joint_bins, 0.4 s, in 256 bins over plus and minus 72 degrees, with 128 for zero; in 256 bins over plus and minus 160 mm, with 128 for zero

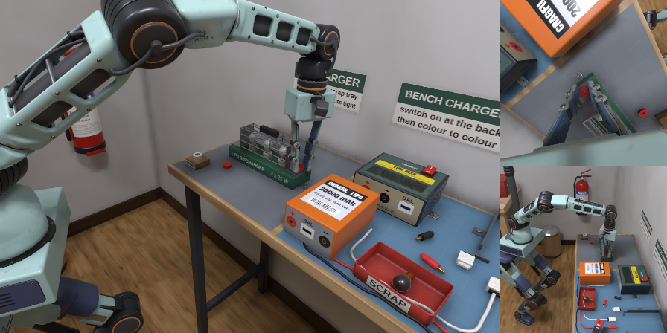R joints 19 49 41 62 -31 79 -72, 646 10 64, -1 0 -100, -100 2 1, 22. Torso joints 241. Base. Camera 271 -541 417, 34 80 -49, 92 -38 3

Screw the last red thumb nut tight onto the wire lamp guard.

128 128 128 127 128 129 128 69 128 128 128 128
